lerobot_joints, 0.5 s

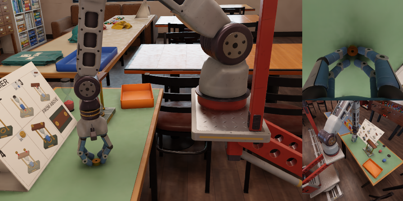R joints -20 45 125 0 10 -2, 663 150 795, 0 0 -100, 92 39 0, 22, tips 19 -19 147, 18 19 147, -18 10 145, -18 -14 144. Torso joints 460. Base. Camera 369 939 1337, 12 -91 -39, -99 -12 -3
{"j1.pos": -20.4, "j2.pos": 45.0, "j3.pos": 125.2, "j4.pos": 0.0, "j5.pos": 9.7, "j6.pos": -2.3, "grip.pos": 17, "thumb_x.pos": 18.5, "thumb_y.pos": -18.7, "thumb_z.pos": 146.7, "index_x.pos": 18.4, "index_y.pos": 19.2, "index_z.pos": 146.6, "middle_x.pos": -18.4, "middle_y.pos": 10.4, "middle_z.pos": 144.6, "ring_x.pos": -18.4, "ring_y.pos": -14.0, "ring_z.pos": 144.5, "t1.pos": 459.5, "forward.pos": 0.0, "left.pos": 0.0, "turn_left.pos": 0.0}

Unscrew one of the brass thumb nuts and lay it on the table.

{"j1.pos": -20.4, "j2.pos": 45.0, "j3.pos": 125.3, "j4.pos": 0.0, "j5.pos": 9.5, "j6.pos": -2.3, "grip.pos": 19, "thumb_x.pos": 18.5, "thumb_y.pos": -19.7, "thumb_z.pos": 146.7, "index_x.pos": 18.4, "index_y.pos": 20.3, "index_z.pos": 146.6, "middle_x.pos": -18.4, "middle_y.pos": 11.9, "middle_z.pos": 144.6, "ring_x.pos": -18.4, "ring_y.pos": -15.5, "ring_z.pos": 144.5, "t1.pos": 459.5, "forward.pos": 0.0, "left.pos": 0.2, "turn_left.pos": 0.0}
